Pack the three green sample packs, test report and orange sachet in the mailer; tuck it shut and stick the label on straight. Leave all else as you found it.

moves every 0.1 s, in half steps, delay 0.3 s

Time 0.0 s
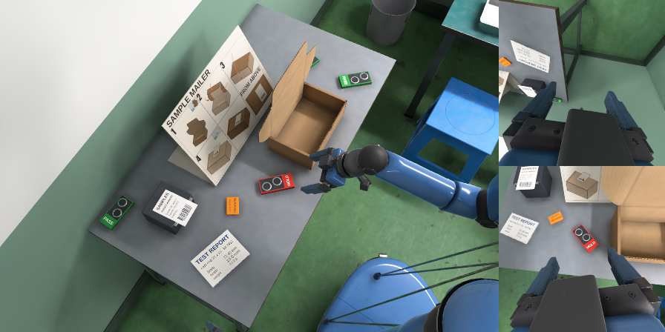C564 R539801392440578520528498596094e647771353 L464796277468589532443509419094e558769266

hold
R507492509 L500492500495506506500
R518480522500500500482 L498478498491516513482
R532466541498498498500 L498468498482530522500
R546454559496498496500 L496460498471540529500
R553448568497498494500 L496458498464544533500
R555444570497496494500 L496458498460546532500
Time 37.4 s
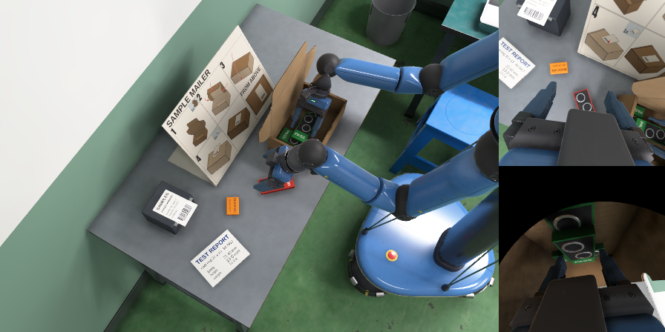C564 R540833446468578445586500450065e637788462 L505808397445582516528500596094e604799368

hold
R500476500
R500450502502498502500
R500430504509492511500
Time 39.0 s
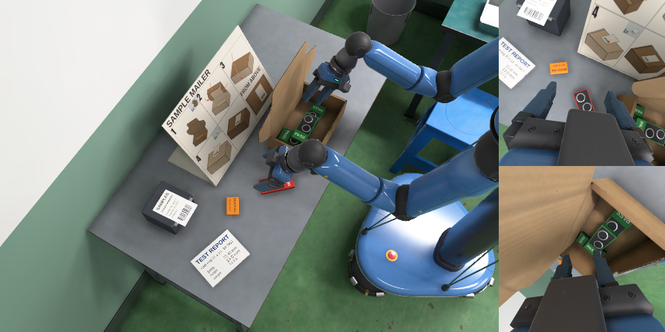C564 R546808460447582476580557517043e647794460 L505808397445582516528500596094e604799368

hold
R500500500
hold
hold
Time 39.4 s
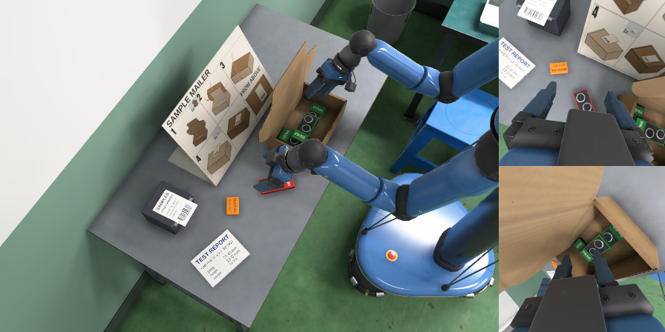C564 R547808463446582481577557528043e649795460 L505808397445582516528500596094e604799368

B495505501
B486513502
B478520503
B473525503
B470528504
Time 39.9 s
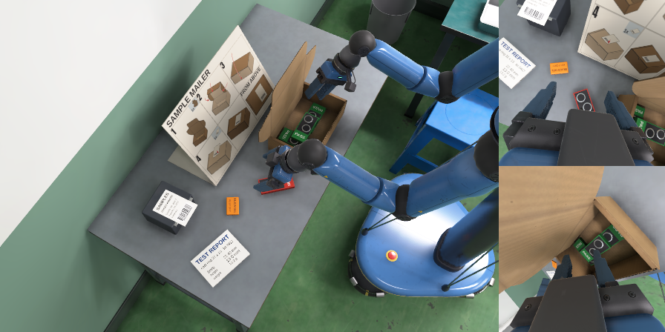C564 R547808463446582480577557528043e649795459 L505808396445582516528500596094e605799366

B471526504
B476521503
B484515501
hold
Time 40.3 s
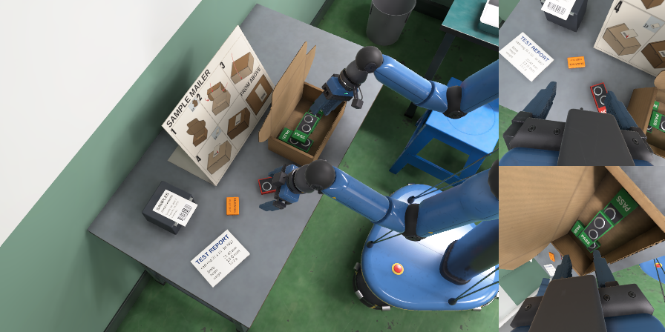C564 R551808446447582480577557529043e653795444 L510808378445582516527500596094e609799351

hold
hold
hold
hold
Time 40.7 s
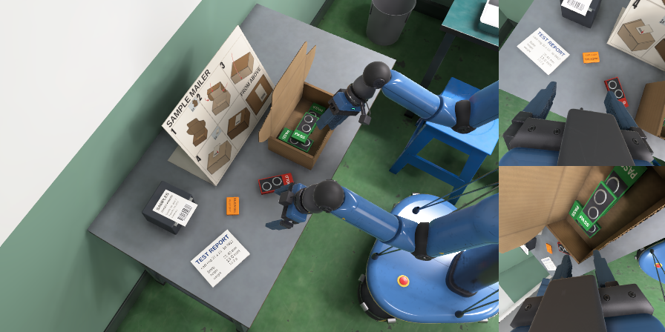C564 R554807435446582480577557529043e656795434 L513808367445582516526499596094e612799341

hold
L483506488500504502500
L458516480502508502500
L433524467502514504500
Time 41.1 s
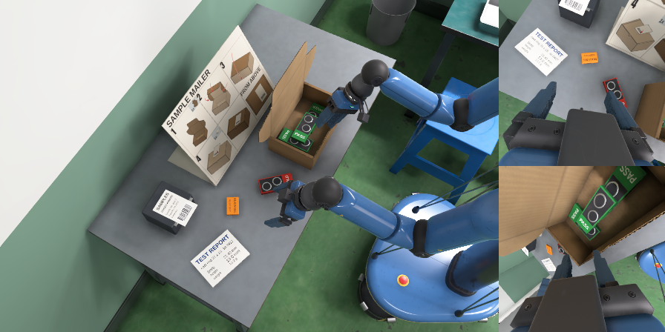C564 R554808437447582480577557529043e656795435 L512808369445582515526500596094e612799341

L414532455501520508500
L405536446503522510500
L403534444505524511500
L403534446505526509500
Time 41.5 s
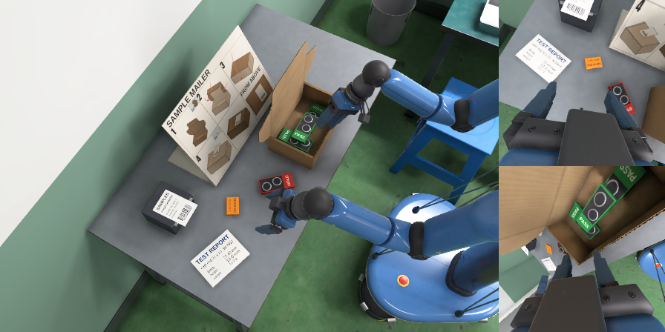C564 R554808436447582480577557529043e656795434 L504812364445581519533500595094e608798340

L407534450505524509500
L420528456503520508500
L437522463503514506500
L456514475502508504500
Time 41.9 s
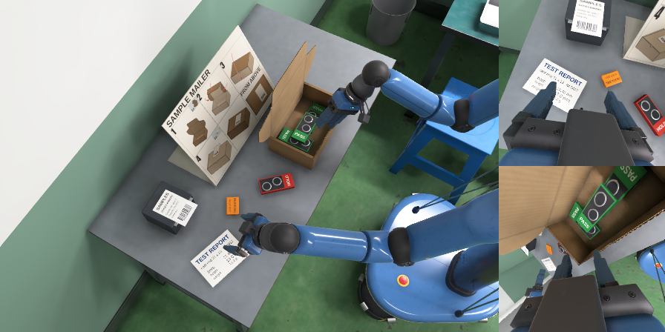C564 R554808436447582480577557529043e656795434 L483820352444577532550499587094e594791334

L473508485500504502500
L489502493
hold
hold
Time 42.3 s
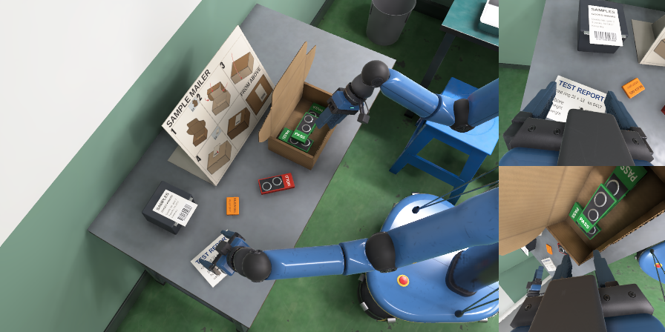C564 R554808436447582480577557529043e656795434 L468826345446573541560500580094e580782328

L500500500
hold
L500502500
L500518504
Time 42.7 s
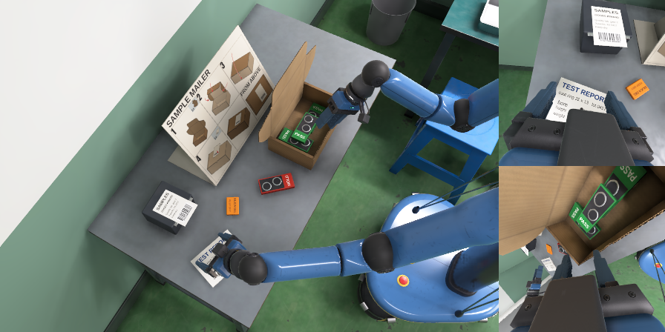C564 R554808436447582480577557529043e656795434 L467826343445573541560500580094e578780328

L497536506
L498540504
L500538500
L500532500
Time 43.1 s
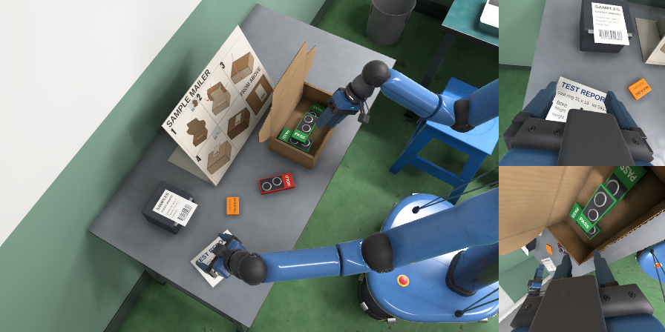C564 R554808436447582480577557529043e656795434 L466829344446573541560500580094e578780328

L500522500
L502510500
hold
hold
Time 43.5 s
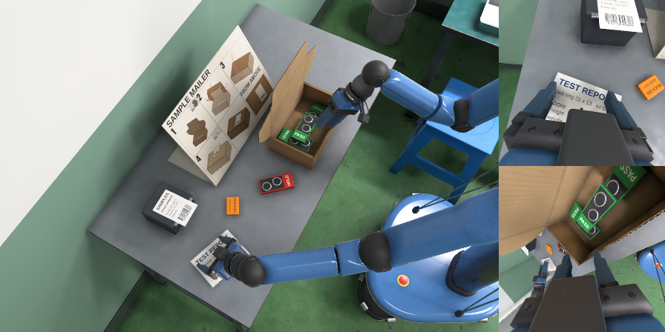C564 R554808436447582480577557529043e656795434 L466837344446573541560500580094e576779328

L500500500
hold
L500502500
L500504500
L514508505500502500500
L535508516498504498500
L554510526498506496500
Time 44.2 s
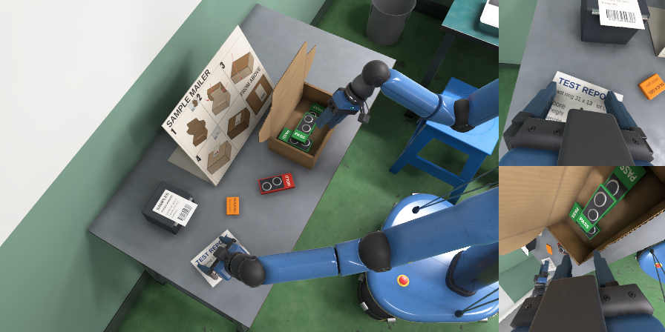C564 R554808436447582480577557529043e656795434 L466838344445573541560500580093e576779328

L563512531496508496500
L567514533496510496500
L567514533497510494500
L567514533497510494500
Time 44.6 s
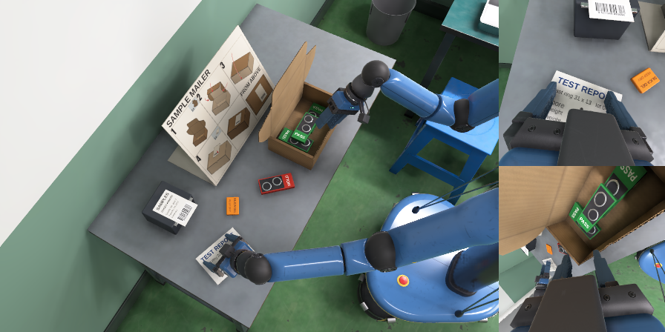C564 R554808436447582480577557529043e656795434 L472838347447573542562500579093e582784329

L567516533496510496500
L567516533495510493500
L569516533495510493500
L569516533495510493500
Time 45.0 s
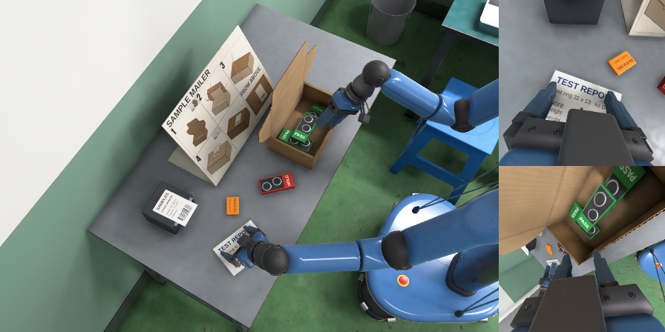C564 R554808436447582480577557529043e656795434 L486838354451575544566500575093e594792332

L569516531495510493500
L567514531495510493500
L567514533495510493500
L567514533496510496500
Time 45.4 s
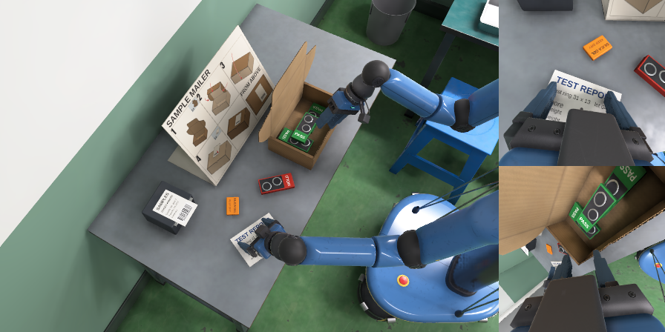C564 R554808436447582480577557529043e656795434 L499838361455577545571500571092e605797334

L569514531496510496500
L569514531495510493500
L569514533495510493500
L563514531494508495500
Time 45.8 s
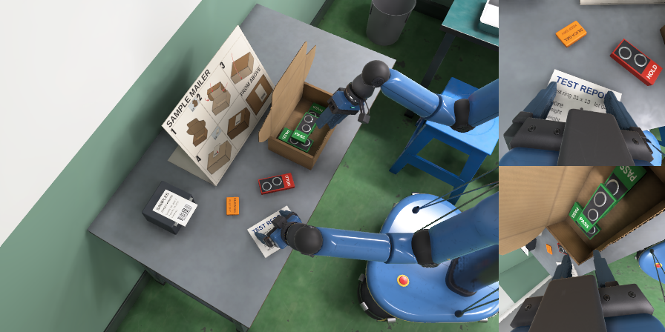C564 R554808436447582480577557529043e656795434 L512838367460579545575500566093e615800336

L554514526494508495500
L539514516
L521514508
hold
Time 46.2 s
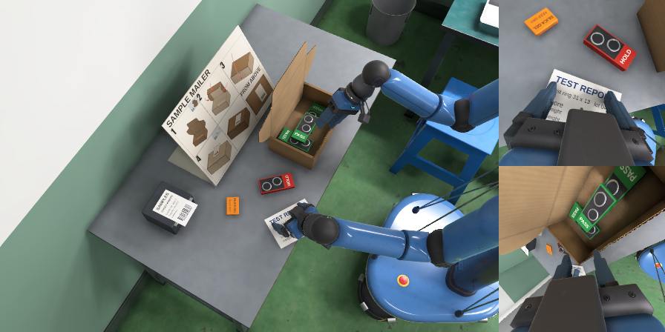C564 R554808436447582480577557529043e656795434 L526838374464581545579501562092e625802336

hold
R500506478497500506500 L506490503
R503514452495498514500 L498466504498496498494
R504522422491496525500 L457448510500476502500
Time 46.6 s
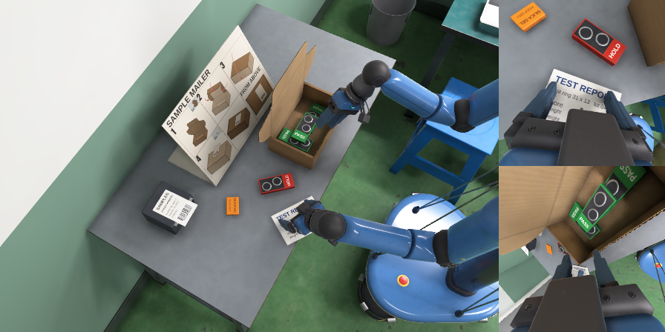C564 R554808436447582480577557529043e656795434 L530838375465582545580500560092e628802336

R504528398486496537500 L418448516502454502500
R506536388481494544500 L400464518504440502500
R506544388479494550500 L394478517504432504500
R507554392477494552500 L392486517503430506500
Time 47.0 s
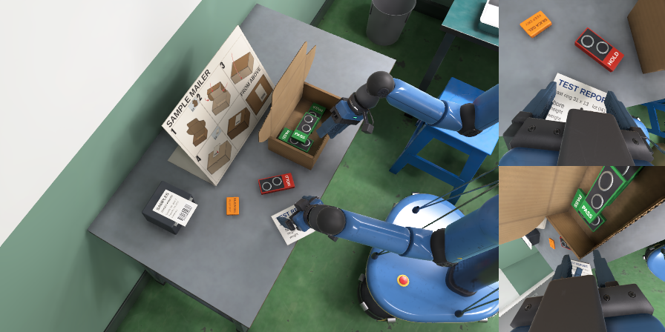C564 R554811426439575476570566528043e663798431 L526832377462582542575500567094e625802337

R508556402477494550500 L400492516501436506500
R507542436484496535500 L435494509500458504500
R505526468492500519500 L467496505500480502500
R504518478495500514500 L482498502500490502500
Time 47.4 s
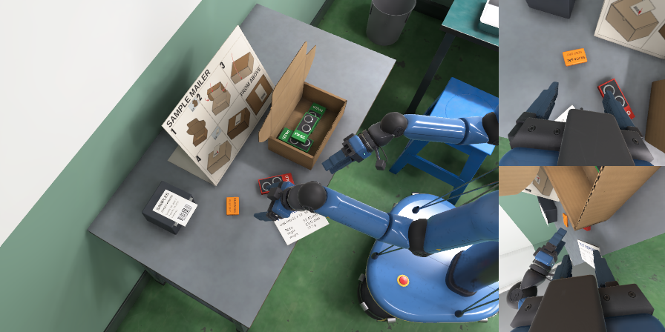C564 R555820401418544463540590518043e683803427 L503826380444580521534499594086e609798344

R504516476495498512500 L484498500500492502500
R502516478495498510500 L486500501500492502500
R502516480495498510500 L484500502500492500500
R502516480495498510500 L481498504502492500500
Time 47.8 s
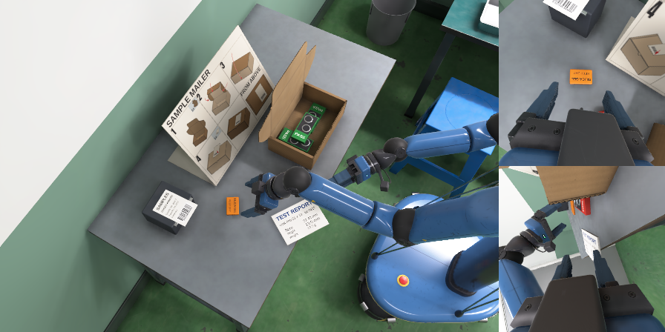C564 R556828391412525459522597511043e687803426 L493825382440579508513500599086e601794349

R502516480495498510500 L484498502500490502500
R502516478497498512500 L486498503500492502500
R502518478497498512500 L488498503500494500500
R502518478495498510500 L490500501500496500500
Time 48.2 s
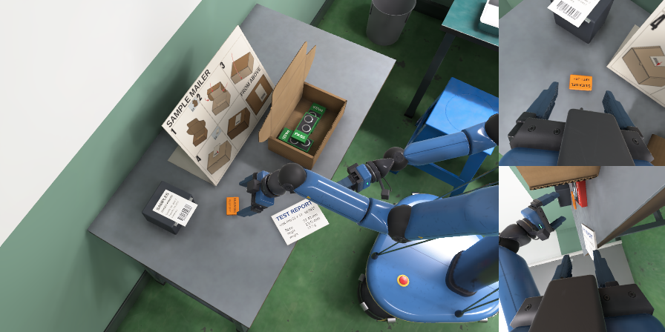C564 R557831386411516457515599507043e686803426 L489825383439579504506499600086e598792350

R504518476495500508500 L490498503500496500500
R504518476495500510500 L490498501500496500500
R502518478497498510500 L494498501500496500500
R502516482497500508500 L498500500500498500500
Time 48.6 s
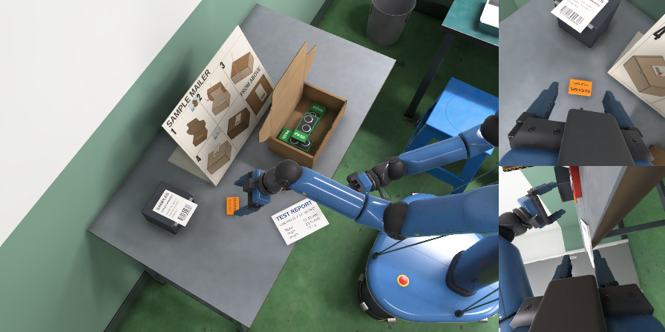C564 R557835381411508455507600504043e683802425 L486825383438578501501500600086e595790352

R501510488
R500504496500500502500
hold
hold
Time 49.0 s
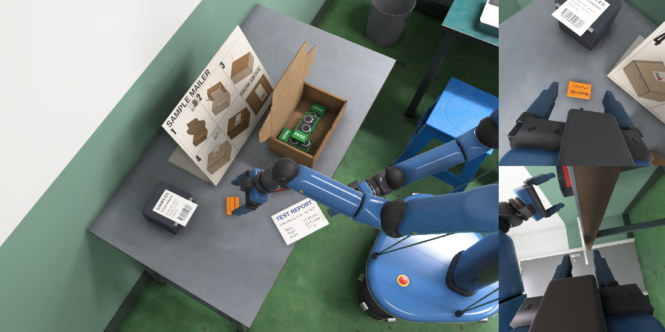C564 R558839377411502455501600501043e679802423 L484825383438579499499500600086e594789353

hold
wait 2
R502500502
hold
hold
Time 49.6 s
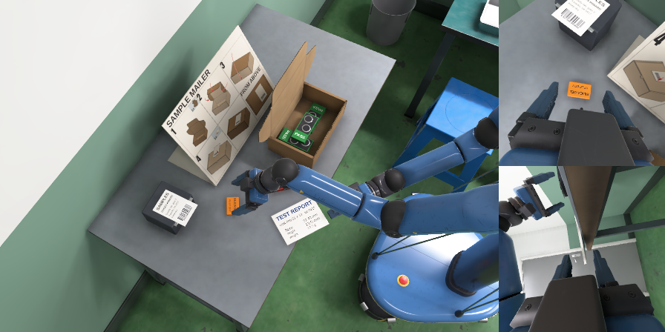C564 R558840376411500455500600501043e678802423 L484825383438579499499500600086e594789353

hold
R485500492
R467502487498500500500
R461502484
R465500484
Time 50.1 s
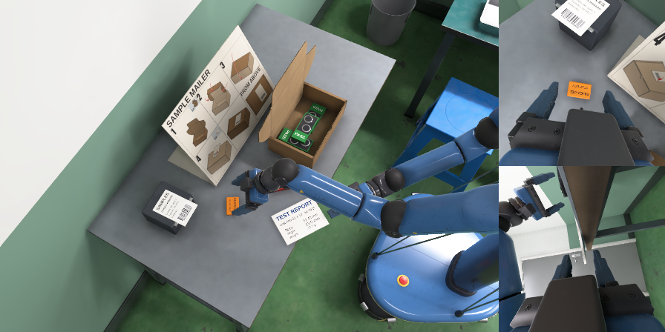C564 R558840376411500455500600501043e678802423 L484825383438579499499500600086e594789353

R473500485
R479500490
R488498495
hold
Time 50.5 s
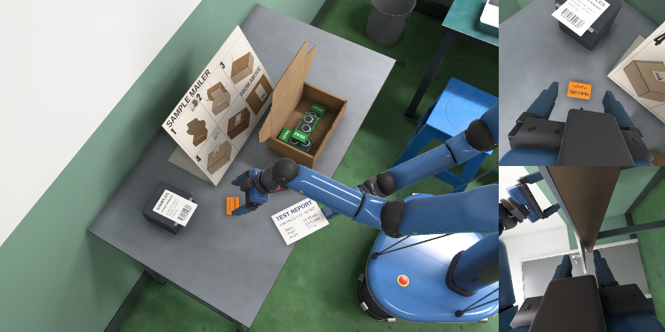C564 R551841373411500455500600500043e669800420 L484825383438579499499500600086e594789353

hold
R502500500500500500460
R500500500500500500460
R500500500500500500460
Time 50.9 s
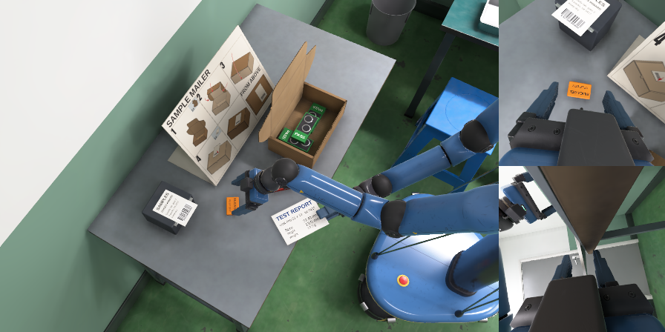C564 R548840372411500455500600500043e665798419 L484825383438579499499500600086e594789353

R500500500500500500463
hold
hold
hold
hold
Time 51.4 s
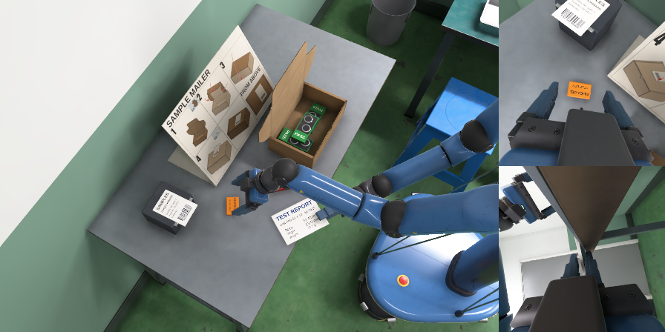C564 R548841372411500455500600500009e665798419 L484825383438579499499500600086e594789353

R500496500
R500482500
R500466500
R502456500
R502452500
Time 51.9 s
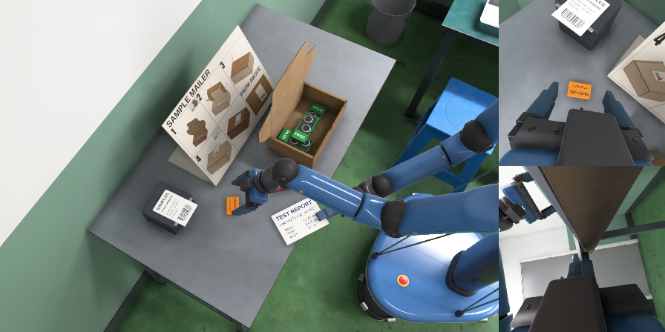C564 R548840372411500455500600500004e665798419 L484825383438579499499500600086e594789353

R500460500
R500472500
R500484500
hold
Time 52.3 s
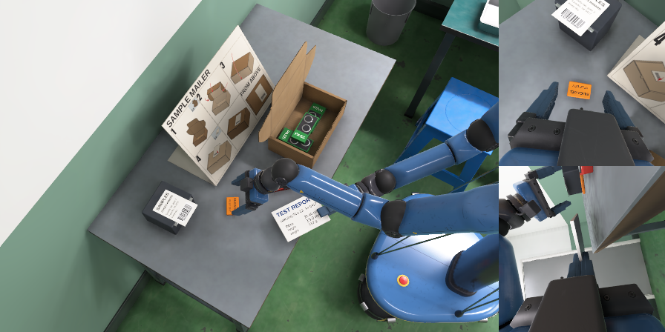C564 R548830372411500455500600500004e670800420 L484825383438579499499500600086e594789353

hold
hold
R507492515500498498500
R513484528502494496500
R518482536505492494500
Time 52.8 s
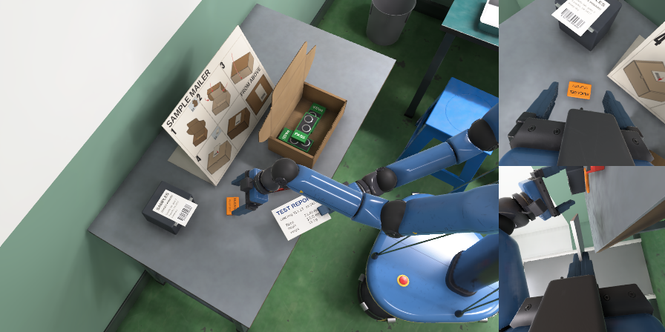C564 R548828372411500455500600500004e672800421 L484825383438579499499500600086e594789353

R518480538503492494500
R518482538503492494500
R518482536505490494500
R518480538505490492500
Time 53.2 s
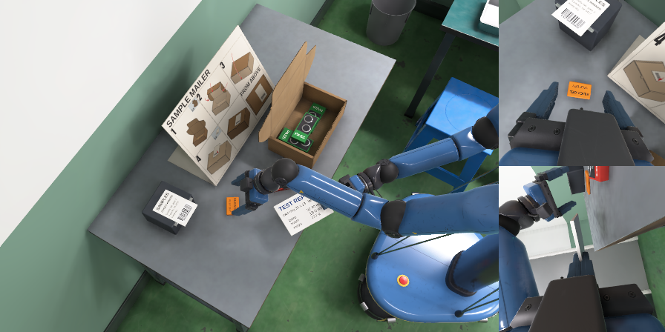C564 R550825377412503452503600502004e676802423 L484825383438579500499500600086e594789353

R528470559507486489500
R540458583510480485500
R544456595512476483500
R542456597514476483500
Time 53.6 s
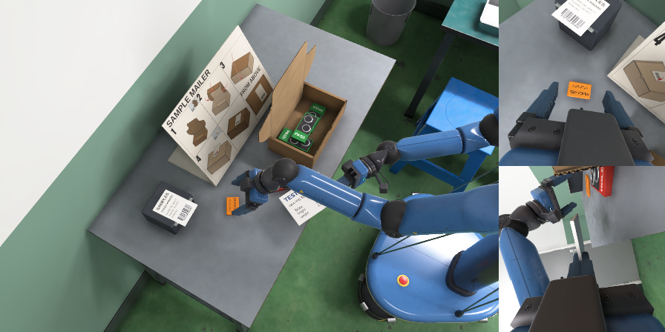C564 R554821385417510446508600505004e682802426 L484825383438579500499500600086e594789353

R538456598516476486500
R536456598515478488500
R530456602513478487500
R523456605513480489500
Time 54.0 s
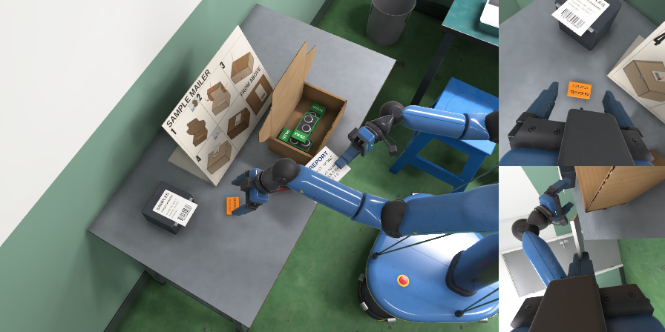C564 R563813403427523436517597515004e684803429 L484825383438578500499500600086e594789353

R515458608511482491500
R505462609511484493500
R485468609509486495500
R467476605509488495500
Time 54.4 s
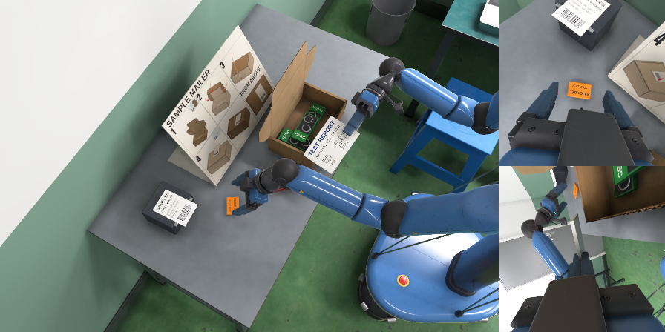C564 R570804426441537428524593529004e674801437 L484825383438579500499500600086e594789353

R443494583506490497500
R422514552506494499500
R420542512504496500500
R434566481502498500500
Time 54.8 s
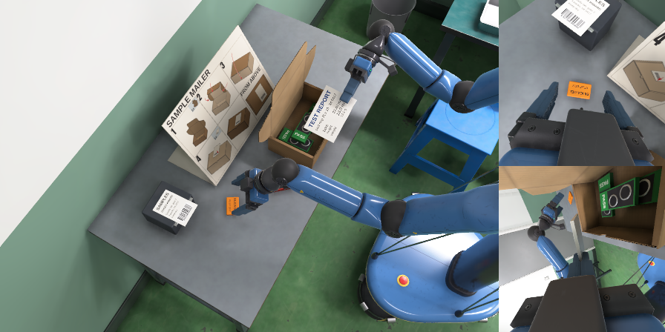C564 R568797453453547425526588539004e658793452 L484825383438578499499500600086e594789353

R458574478502500500500
R483568486
R497550494 L502498500
R500534498502500500510
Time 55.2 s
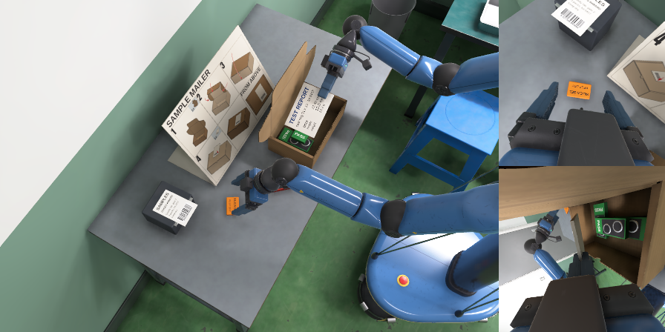C564 R554803459457549425525587542004e644783459 L484825383438579499499500600086e594789353

R500522500506500497504
R500516502513500493509
R502518504521500488500
R505522507526500485511
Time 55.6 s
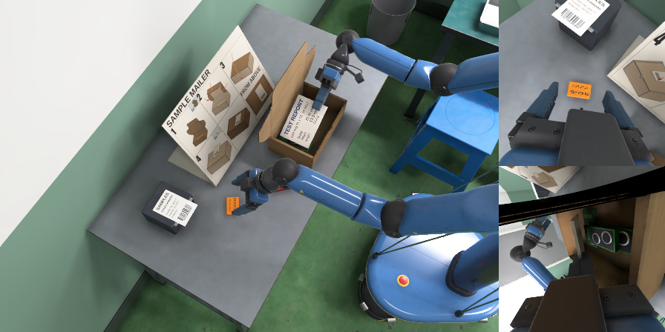C564 R550817456457550425526586543004e643782458 L484825383438578499499500600086e594789353

R505518509528500483500
R505518509528500483504
R505518509528500485500
R506520505528500485506
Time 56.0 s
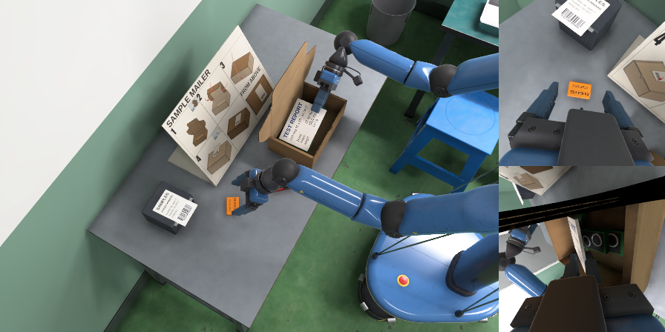C564 R550821457460561432531579553016e642782456 L484825383438579499499500600086e594789353

R504522504526500485500
R502522504524500486505
R502520502519500490500
R502518500513500493500
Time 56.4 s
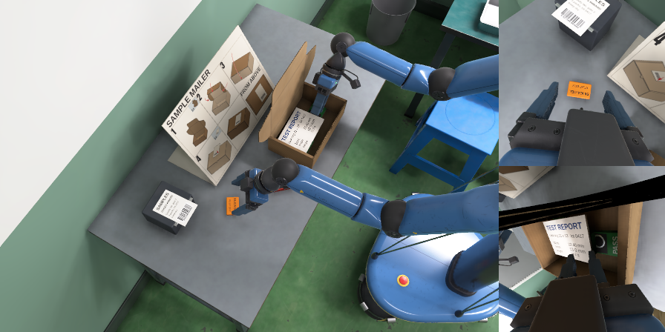C564 R551825459469579447540562568027e640782453 L484825383438579499499500600086e594789353

R500510500507500495500
R500502498502500498500
hold
hold
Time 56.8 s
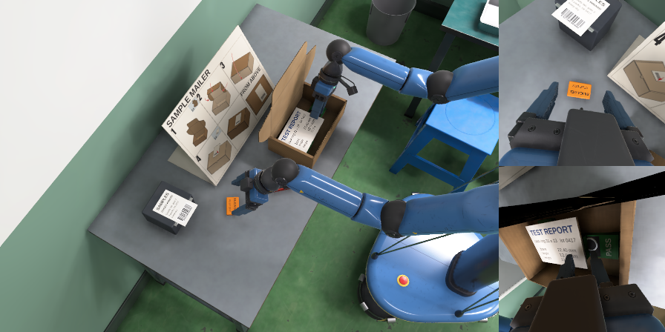C564 R552831460477589461545545577032e639782451 L484825383438579499499500600086e594789353

hold
R503478506 L490518499
R507458513502500502500 L480538496500498502500
R502452516508502517500 L478544496
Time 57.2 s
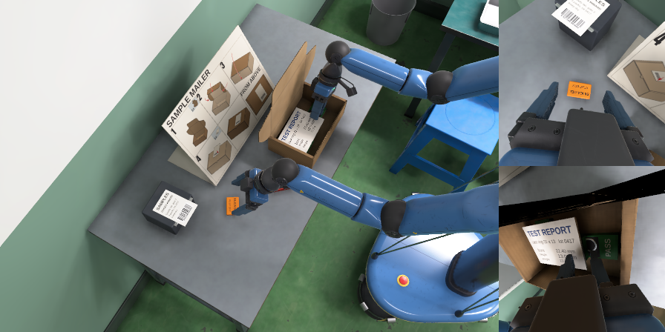C564 R552831460478590462545544578032e638782450 L484825383438579499499500600086e594789353

R500452520515502534500 L482544498
R507436531522484542500 L488538501
R514420544528464541503 L492528501
R514422556533454536500 L496514500
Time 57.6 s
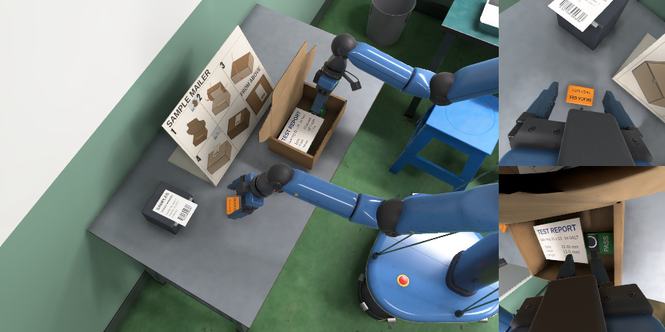C564 R552824462473590465543544578032e641783450 L481832383438578499498500600086e592788353

R514430562533448532500
R515440566534446526500
R519446570534446522500
R519450572534446522500 L500500500
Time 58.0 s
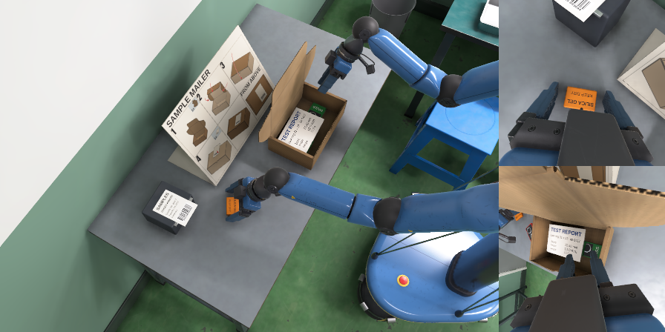C564 R555806473452583474505533594034e648788451 L479838383437578499498500600086e589786354

R517452572534444520500
R508450575532442517500
R499446572527440513500
R475454544516442506500
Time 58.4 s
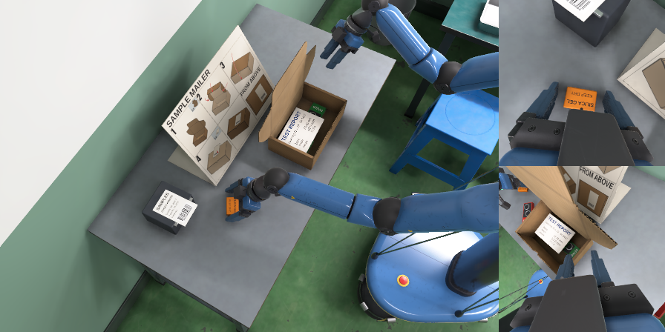C564 R558796487448581474466509594035e647784460 L479839383437578499498500600086e589786354

R454466515504446498500
R456478495495460491500
R471488487491476489500 L500500498
R485496488491486489500
